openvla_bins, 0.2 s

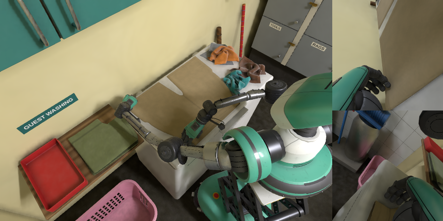R 147 161 1143, 5 55 83, -78 54 -32, 50, tips 14 15 124, 21 80 126, 4 79 125, -13 80 121, -28 82 109. L -221 -22 1285, -33 23 91, -55 74 -39, 52, tips 13 -13 124, 21 -80 126, 4 -80 125, -12 -81 122, -27 -83 109. Base. Camera 1906, -4 -56 -83

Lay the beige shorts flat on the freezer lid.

128 128 128 128 128 128 135 128 128 128 128 128 128 128 128 128 128 125 128 128 126 128 128 128 128 128 128 128 133 129 126 128 128 130 127 128 129 128 128 130 128 128 130 128 128 128 128
